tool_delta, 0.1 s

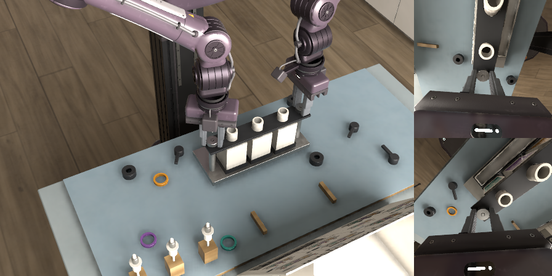R 6 947 843, 0 100 1, 99 0 -15, 27. L 225 946 953, 0 100 0, -48 0 88, 27. Base. Camera 1933, 0 74 67, 100 1 0

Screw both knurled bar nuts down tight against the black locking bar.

R500500501500500549489 L500501501500500538489 B500500500
